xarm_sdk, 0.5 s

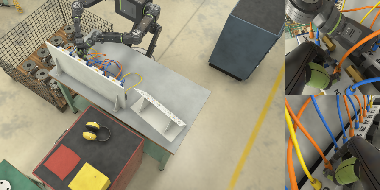R 665 -91 861, 67 -18 -72, -3 96 -26, 4, tips 20 32 125, 16 57 126, 6 45 63, -10 43 56, -22 41 51. L 659 -45 1023, 74 17 -64, 0 97 26, 2, tips 19 -35 124, 19 -59 126, 7 -45 62, -10 -43 56, -22 -42 51. Base. Camera 1372 947 2550, -41 -24 -88, -56 83 3
right.set_servo_cartesian([664.7, -91.0, 861.5, -160.0, 39.8, -165.3])
right.set_gripper_position(38)
right.move_thumb(19.7, 32.0, 124.6)
right.move_index(15.8, 57.2, 126.2)
right.move_middle(6.4, 45.4, 62.9)
right.move_ring(-10.2, 42.8, 55.8)
right.move_little(-22.1, 41.4, 50.6)
left.set_servo_cartesian([659.3, -44.7, 1023.5, 158.3, 46.1, 164.3])
left.set_gripper_position(19)
left.move_thumb(18.6, -34.9, 124.1)
left.move_index(18.6, -59.1, 125.5)
left.move_middle(6.9, -45.0, 62.4)
left.move_ring(-10.2, -42.8, 55.9)
left.move_little(-21.6, -41.7, 50.7)
base.move(0.0, 0.0, 0.0)

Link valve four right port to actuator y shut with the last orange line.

right.set_servo_cartesian([643.9, -88.3, 874.9, -159.8, 40.1, -165.2])
right.set_gripper_position(205)
right.move_thumb(16.3, 21.8, 124.5)
right.move_index(15.2, 73.4, 124.8)
right.move_middle(6.5, 44.6, 68.2)
right.move_ring(-10.2, 41.0, 61.7)
right.move_little(-21.5, 39.8, 55.4)
left.set_servo_cartesian([661.5, -43.1, 1025.0, 158.2, 45.9, 164.2])
left.set_gripper_position(161)
left.move_thumb(15.3, -23.8, 124.2)
left.move_index(16.2, -70.0, 125.6)
left.move_middle(6.9, -42.9, 70.5)
left.move_ring(-10.1, -41.0, 61.8)
left.move_little(-21.1, -40.0, 55.6)
